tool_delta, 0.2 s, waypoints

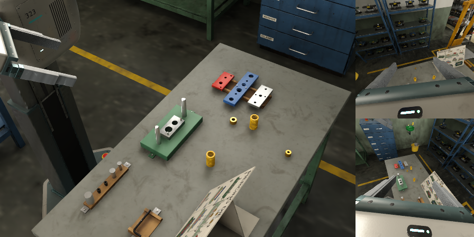R -297 574 714, 70 62 36, 42 5 -91, 128. L 86 590 1172, 57 52 -64, -72 -6 -69, 128. Base. Camera 1214, -4 74 67, 100 6 0

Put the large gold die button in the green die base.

R507494507500499500500 L497489500499500500500 B504600500
